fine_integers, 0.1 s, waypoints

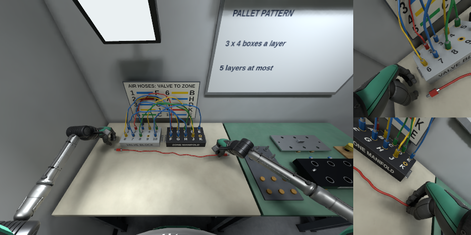R 466 -240 21, -2 3 -100, 100 4 -2, 2, tips 15 35 125, 24 52 126, 6 52 126, -10 41 57, -22 41 52. L 525 384 56, -1 -3 -100, -100 1 1, 18, tips 15 -30 124, 24 -63 125, 6 -63 125, -10 -40 66, -22 -39 60. Base. Head 0 40. Camera 90 -1 616, 76 0 -65, 0 -100 0
46645,-24006,2117,-21586,-22378,-146,195,1487,3507,12521,2394,5169,12596,607,5236,12592,-959,4096,5687,-2168,4107,5165,52471,38395,5579,21861,-22129,205,1816,1465,-3024,12407,2368,-6349,12541,641,-6331,12507,-1001,-4026,6602,-2168,-3902,5965,0,0,0,7,6993

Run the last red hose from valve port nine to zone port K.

46636,-20399,2190,-21428,-22437,-212,50,1591,5021,12045,2186,4391,12293,557,4619,12285,-1059,4193,5589,-2121,4070,5169,52477,38414,5423,21904,-22001,121,1901,1470,-3057,12444,2346,-6377,12531,590,-6292,12574,-1008,-3955,6539,-2152,-3907,5961,-2,6,6,79,7017
